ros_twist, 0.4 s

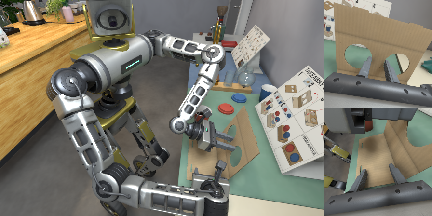R 462 -58 18, -29 76 -58, 93 36 0, 62. L 504 45 106, 89 34 -29, 36 -93 0, 36. Base. Camera 504 -451 612, -40 67 -62, 86 51 0

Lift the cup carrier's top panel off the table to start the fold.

right_twist: {linear: {x: 0.000, y: 0.000, z: 0.000}, angular: {x: 0.00, y: 0.00, z: 0.00}}
right_gripper: {position: 0.062}
left_twist: {linear: {x: -0.061, y: -0.024, z: 0.007}, angular: {x: 0.21, y: -0.57, z: 0.01}}
left_gripper: {position: 0.028}
cmd_vel: {linear: {x: 0.000, y: 0.000}, angular: {z: 0.000}}
